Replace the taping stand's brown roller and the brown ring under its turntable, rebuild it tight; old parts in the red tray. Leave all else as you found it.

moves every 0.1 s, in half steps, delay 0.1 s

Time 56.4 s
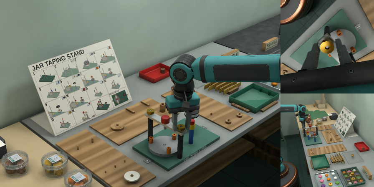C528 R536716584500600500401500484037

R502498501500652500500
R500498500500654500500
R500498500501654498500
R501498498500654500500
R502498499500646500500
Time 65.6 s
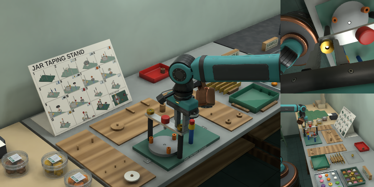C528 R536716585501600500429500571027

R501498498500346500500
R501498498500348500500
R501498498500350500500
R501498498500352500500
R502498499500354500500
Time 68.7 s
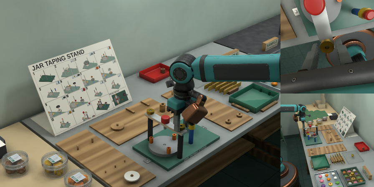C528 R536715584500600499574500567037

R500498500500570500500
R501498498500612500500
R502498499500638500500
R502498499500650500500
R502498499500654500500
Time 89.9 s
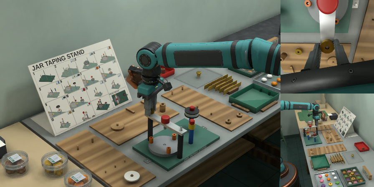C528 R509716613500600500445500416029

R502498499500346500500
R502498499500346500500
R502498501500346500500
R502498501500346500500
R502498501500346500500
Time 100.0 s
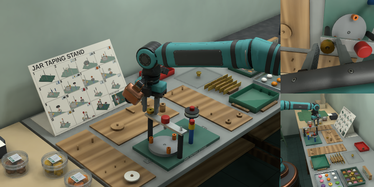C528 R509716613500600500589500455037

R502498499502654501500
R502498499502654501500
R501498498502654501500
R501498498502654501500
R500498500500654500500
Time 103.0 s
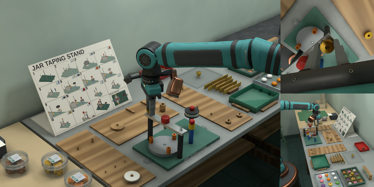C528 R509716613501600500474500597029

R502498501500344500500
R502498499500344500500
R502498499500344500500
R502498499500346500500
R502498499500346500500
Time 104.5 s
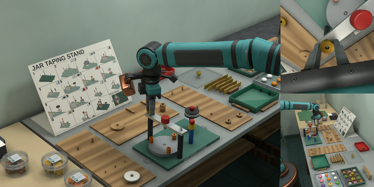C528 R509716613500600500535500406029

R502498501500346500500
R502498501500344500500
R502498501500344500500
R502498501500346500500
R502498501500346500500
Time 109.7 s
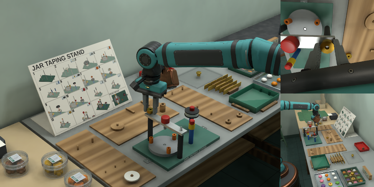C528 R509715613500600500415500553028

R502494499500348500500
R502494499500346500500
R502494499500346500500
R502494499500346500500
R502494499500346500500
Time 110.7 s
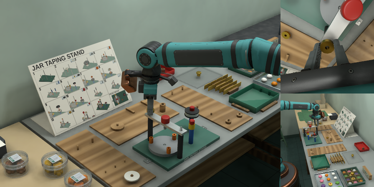C528 R509715613500600500504500400028

R502492501500346500500
R502492501500344500500
R502492501500344500500
R502492501500346500500
R502492501500346500500
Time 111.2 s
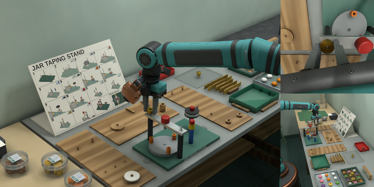C528 R509715613500600500589500454028

R502496499500346500500
R502498499500354500500
R502498499500392500500
hold
R502498501500474500500
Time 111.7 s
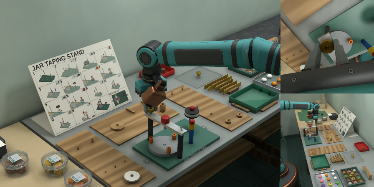C528 R509714613500600500587500549028

hold
hold
hold
R501474502500532500500
R499454510500568500500
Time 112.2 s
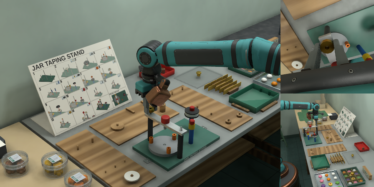C528 R509714613500600500581500558028

R493450533500604500500
R488460559500624500500
R482478582500634500500
R480488596500638500500
R481498601502640501500
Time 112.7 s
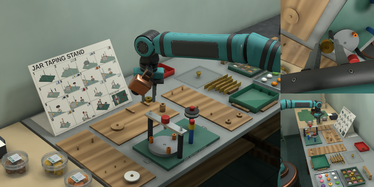C528 R507708620500600499600500499028

R482506597502640501500
R483520585502640501500
R488538567502640501500
R492560545500640500500
R497580526500640500500
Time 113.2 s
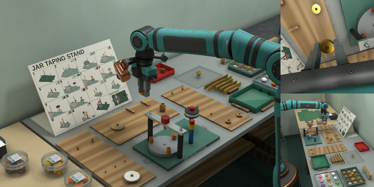C528 R503710638500600499557500418028

R499594512500640500500
R501602504502634501500
R502610501502602501500
R501614498502562501500
R501604498
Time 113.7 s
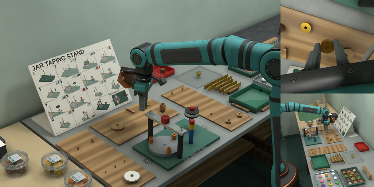C528 R503731642500600500466500406028

R501588498500510500500
R502568499
R502550499
R502530499
R501514498
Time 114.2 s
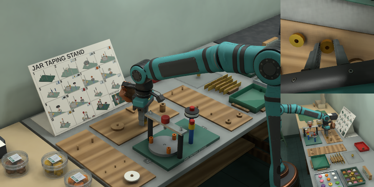C528 R503747642500600500459500409028

hold
hold
hold
R502498499500500500518
hold
hold
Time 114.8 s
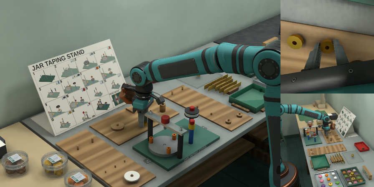C528 R503748642500600500459500409028

hold
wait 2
R500468500500504500500
R500434500500508500500
R500390500500512500500
R502358499500516500500
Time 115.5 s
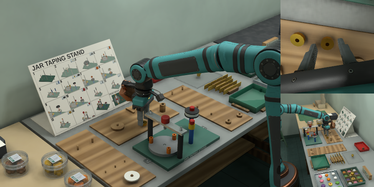C528 R503743642500600500457500410046

R504340493500518500500
R509336482500520500500
R526360451500520500500
R544390415500522500500
R562430380500522500500
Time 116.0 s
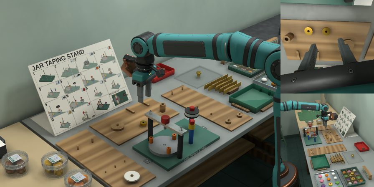C528 R504714638500600500446500416046

R572464358500520500500
R576486349500520500500
R579496347500518500500
R578504351500520500500
R573514360500518500500
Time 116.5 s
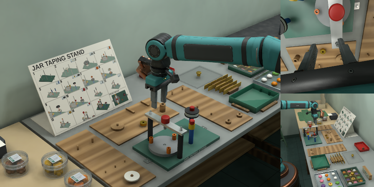C528 R519708611500600501435500424046

R557536391498518499500
R538556428498514499500
R519564462498510499500
R509560484
R504540493
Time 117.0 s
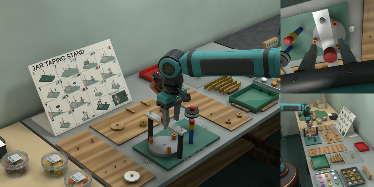C528 R527716594500600500427500431046

R503522497500500500460
R502508499500500500460
R502502501500500500460
R502500501500500500490
R502500501500500500490
R502500499500500500490
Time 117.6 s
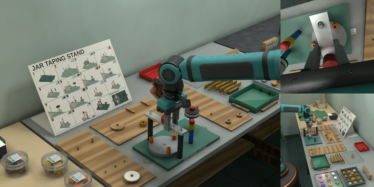C528 R528720593500600500427500431029

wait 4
R502488501
R502474501
R500462500
R500454500
R501452498500496500500
R501448502500492500500
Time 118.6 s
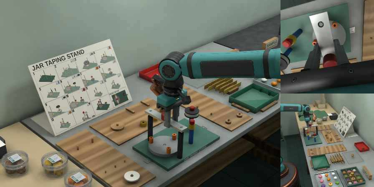C528 R528717593500600500427500431029

R496444524500478500500
R486442550500464500500
R473458590500452500500
R464476623500444500500
R458492646502440501500
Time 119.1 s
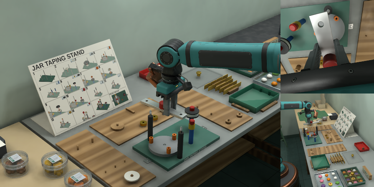C528 R526706599500600500439500421029

R456498656502438501500
R455500660501438502500
R455502660501438502500
R455502660502438501500
R456502660502438501500
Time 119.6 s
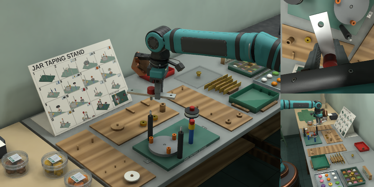C528 R516706629500600499477499403029

R455502660502438501500
R455504660500438500500
R456516656500434500500
R458536648502430501500
R463568629502424501500
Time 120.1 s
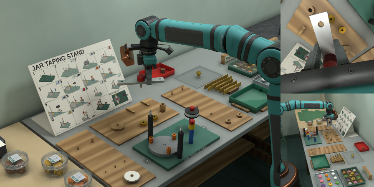C528 R508707657500600499515500401029

R472598604502424501500
R481622569500432500500
R490634539500444500500
R496628515499464502500
R499610504
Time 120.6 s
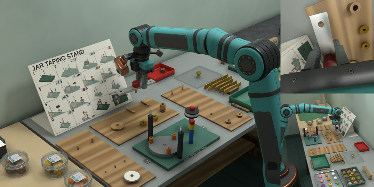C528 R501726680500600500562499422029

R500584500
R501562498
R501544498
R501532498
R501520498
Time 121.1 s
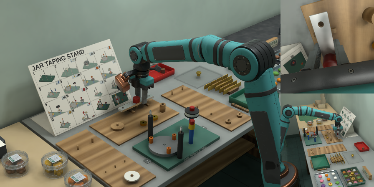C528 R501744681500600499568500427029

hold
R501502498
hold
hold
R501498498500500500519
hold
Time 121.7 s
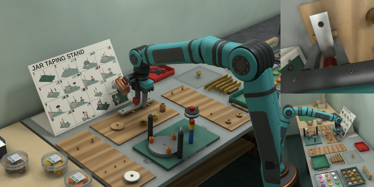C528 R501747681500600500568500427029

hold
hold
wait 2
R501474498
R501452498
R501430498
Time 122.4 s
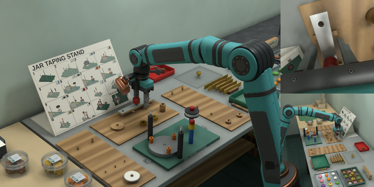C528 R501746681500600499568500427048

R501418496
R502396494
R502374484
R507360458
R512362426
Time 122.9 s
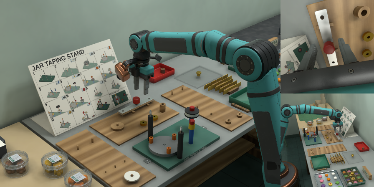C528 R501727680500600499568500427048

R516390386
R520422356500500500540
R522456336500500500540
R526478327500500500540
R525492324500500500528
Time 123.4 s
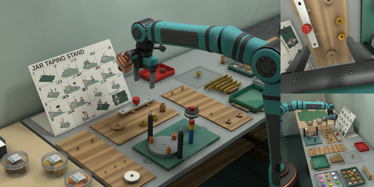C528 R504710656500600500568500427088

R525498322
R525498322
R527498323
R527498323
R527502323
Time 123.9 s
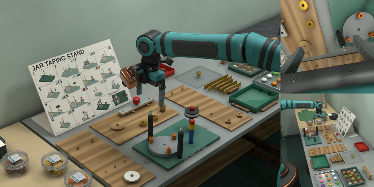C528 R509709626500600501568501427110

R525516331
R524538345
R516580388
R510614434
R503620472
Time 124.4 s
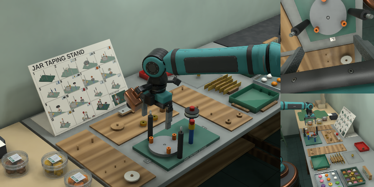C528 R514716593500600501568501427110

R503602490
R503564497
hold
hold
hold
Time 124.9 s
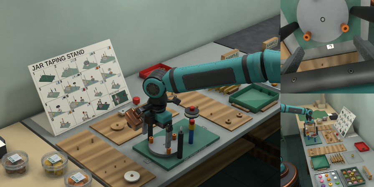C528 R514732591500600500568500427110

hold
hold
R502516501
R502532501
R502548501
R505550504
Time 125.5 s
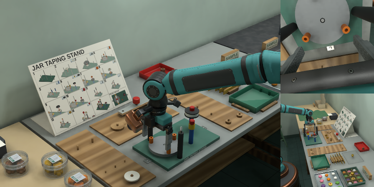C528 R514736591500600500568500427110

R511538507
R515524512
R519512515
R519504515
R515500512
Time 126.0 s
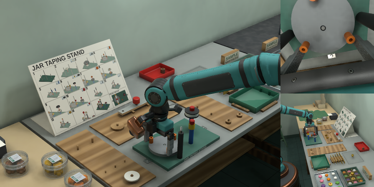C528 R516742592500600500568500427110

R511498507
hold
R504498501
R502498501500498500493
hold
